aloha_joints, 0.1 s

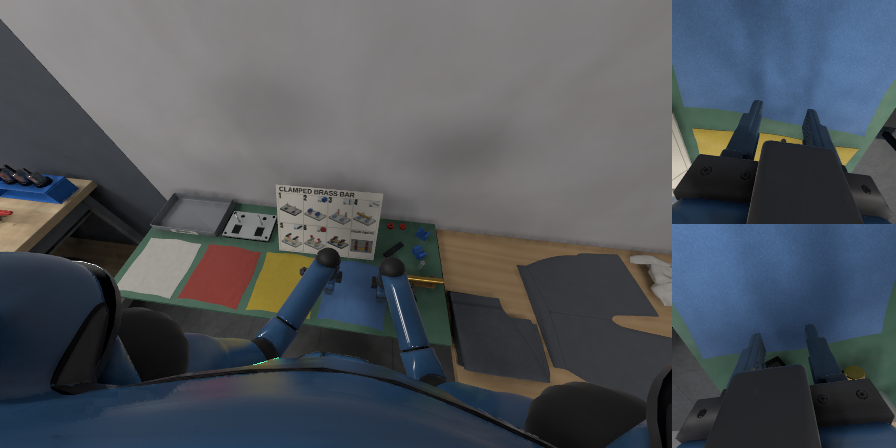R joints -17 -2 95 0 -93 -72, 409 -114 874, 0 0 -100, 100 -2 0, 49. L joints -22 0 93 0 -93 -69, 412 82 873, 0 0 -100, -100 2 0, 49. Torso joints 815. Base. Head 9 54. Camera 102 11 1731, 58 9 -81, 15 -99 0
[-0.381, 0.007, 1.615, 0.000, -1.625, -1.209, 0.52, -0.297, -0.034, 1.663, 0.002, -1.627, -1.258, 0.52, 0.815, 0.000, 0.000, 0.000, 0.150, 0.950]

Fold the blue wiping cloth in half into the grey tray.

[-0.381, 0.009, 1.580, 0.000, -1.591, -1.212, 0.52, -0.294, -0.037, 1.635, 0.002, -1.596, -1.251, 0.52, 0.815, 0.000, 0.000, 0.000, 0.150, 0.950]
